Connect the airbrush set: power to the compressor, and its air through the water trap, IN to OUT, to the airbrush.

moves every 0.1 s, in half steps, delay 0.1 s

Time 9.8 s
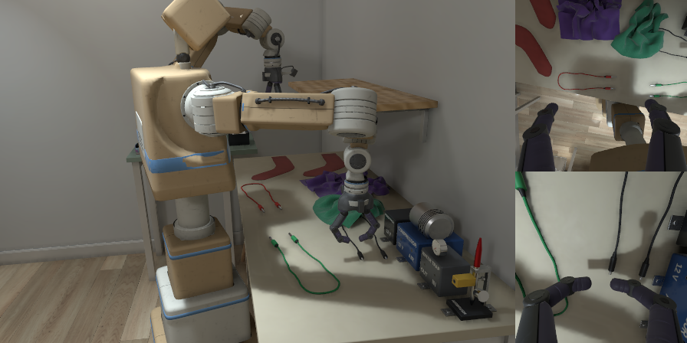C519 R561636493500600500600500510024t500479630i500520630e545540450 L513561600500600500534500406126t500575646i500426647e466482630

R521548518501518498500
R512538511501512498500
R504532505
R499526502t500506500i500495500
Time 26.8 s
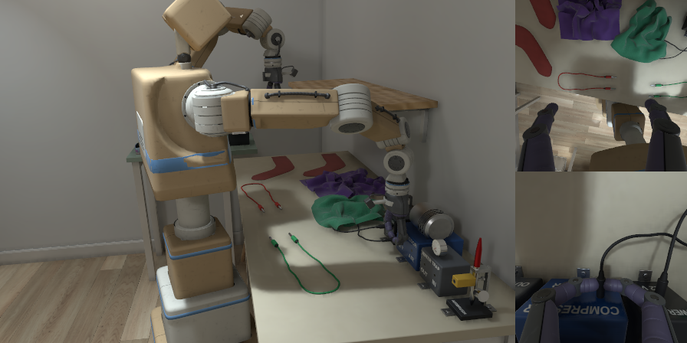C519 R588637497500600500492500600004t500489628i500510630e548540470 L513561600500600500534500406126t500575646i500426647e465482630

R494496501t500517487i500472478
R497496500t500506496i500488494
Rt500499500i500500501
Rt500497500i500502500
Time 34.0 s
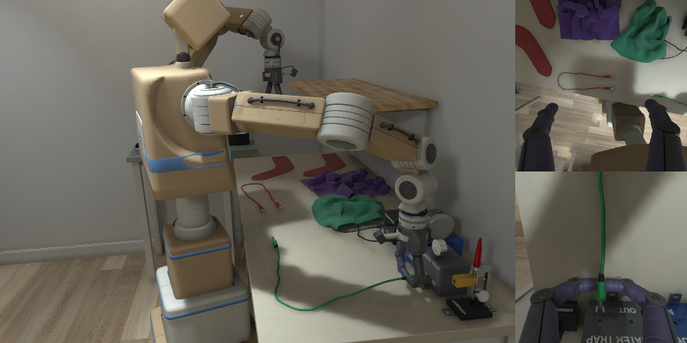C519 R581638451500600500491500600006t500488628i500511629e538539433 L513561600500600500534500406126t500575646i500426647e466482630

hold
R505498504
R514498505
R519498504
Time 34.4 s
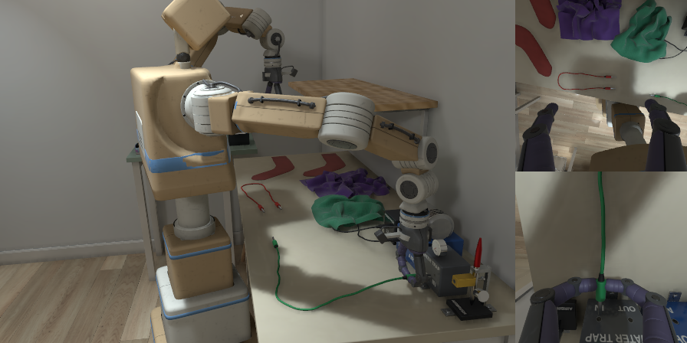C519 R583638452500600500491500600006t500488628i500511629e539539435 L513561600500600500534500406126t500575646i500426647e466482630

R522496504
R523496502
R522496504
R525494504
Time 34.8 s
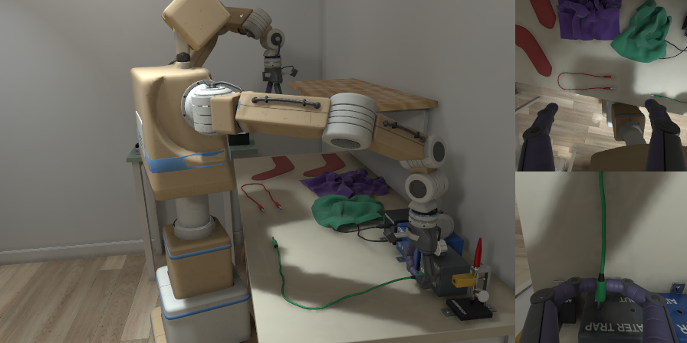C519 R587638452499600500491500600006t500488628i500511629e542541440 L513561600500600500534500406126t500575646i500426647e466482630

R528494506
R531496506
R535494507
R524494505
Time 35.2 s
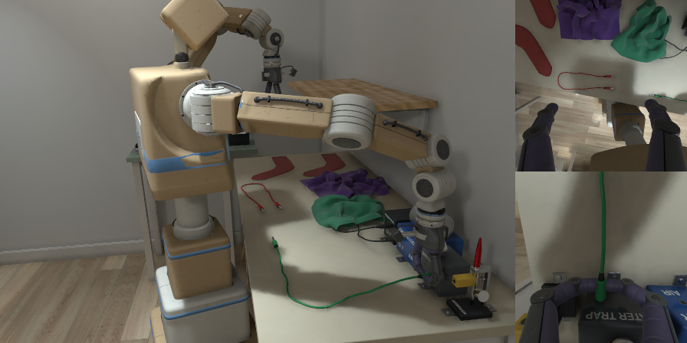C519 R592638452499600500491500600006t500488628i500511629e544543447 L513561600500600500534500406126t500575646i500426647e466482630

R516492505500500497500
hold
R516494505
hold
R514494505
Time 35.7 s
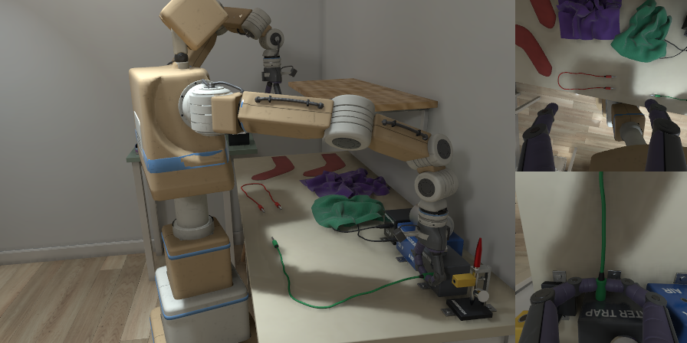C519 R592638452499600500491500600006t500488628i500511629e544543448 L513561600500600500534500406126t500575646i500426647e466482630

R502494504
R492494504
R490494503
R490494503
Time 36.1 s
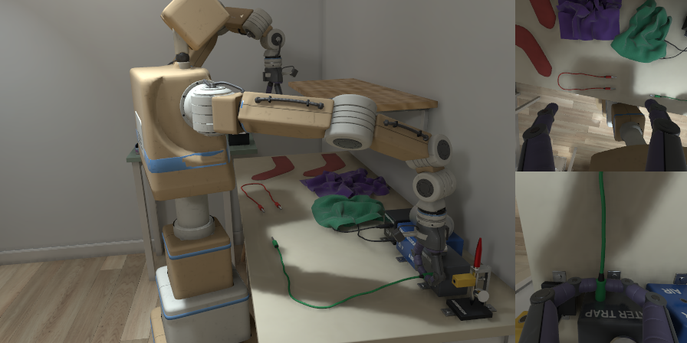C519 R591638452500600500491500600006t500488628i500511629e543542444 L514561600499600500534500406126t500575646i500426647e466482630

R490494503
R490494503
hold
hold
R493496502t500512492i500480487
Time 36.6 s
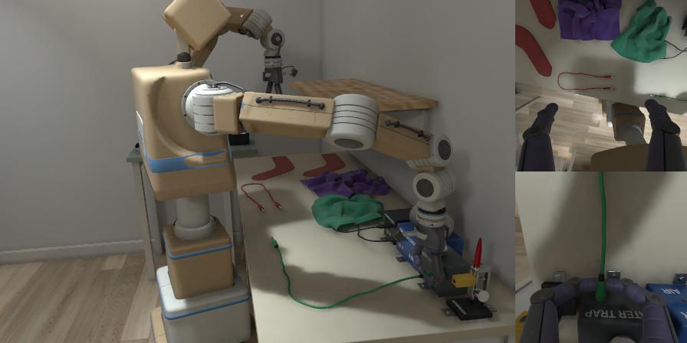C519 R591638452500600500491500600006t500488628i500511629e543541443 L513561600500600500534500406126t500575646i500426647e465482630

R496496502t500499500i500499500
Rt500498500i500501500
R497498500t500497500i500503500
Rt500495500i500506500
